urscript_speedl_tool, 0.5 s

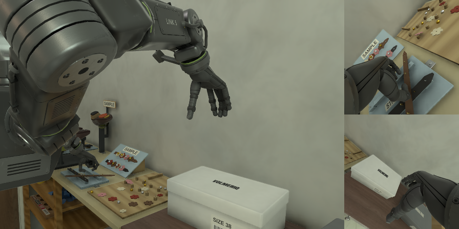R 78 76 614, 0 100 0, 73 0 68, 81, tips 13 -10 103, 18 89 104, 3 90 105, -11 90 102, -24 88 86. L -392 445 1211, -2 100 -2, -83 -3 -56, 17, tips 14 -19 90, 14 -60 91, 5 -37 62, -9 -33 56, -18 -33 50. Base. Camera 494, 0 13 99, 100 -2 0

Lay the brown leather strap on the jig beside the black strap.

speedl(in_tool([0.000, 0.000, 0.000, 0.00, 0.00, 0.00]), a=5) # right
rq_move(0) # right
set_thumb([0.000, 0.000, 0.000]) # right
set_index([0.000, 0.000, 0.000]) # right
set_middle([0.000, 0.000, 0.000]) # right
set_ring([0.000, 0.000, 0.000]) # right
set_little([0.000, 0.000, 0.000]) # right
speedl(in_tool([-0.001, 0.000, -0.001, 0.00, 0.01, -1.63]), a=5) # left
rq_move(201) # left
set_thumb([0.000, 0.000, 0.000]) # left
set_index([0.000, 0.000, 0.000]) # left
set_middle([0.000, 0.000, 0.000]) # left
set_ring([0.000, 0.000, 0.000]) # left
set_little([0.000, 0.000, 0.000]) # left
set_base([0.000, 0.000, 0.000])
